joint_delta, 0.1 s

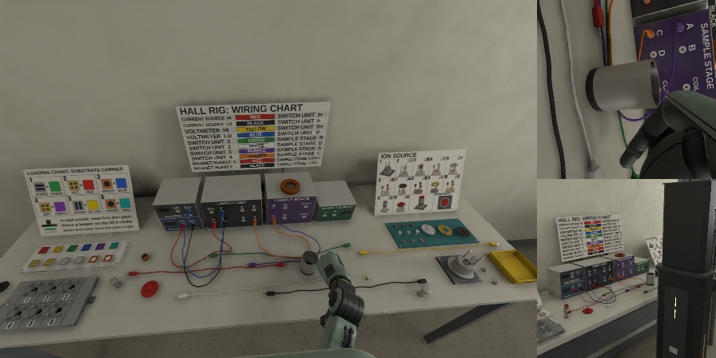R joints -58 -8 117 16 -57 -73, 314 438 46, 58 29 -77, -42 91 3, 13, tips 19 34 149, 20 79 150, 8 52 89, -13 48 79. Torso joints 704. Base. Head 86 42. Camera 36 84 841, 5 74 -67, 100 -7 0

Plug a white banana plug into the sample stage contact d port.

R500494467507541490499t499500500i500500500m500500500r500500500 B500500500
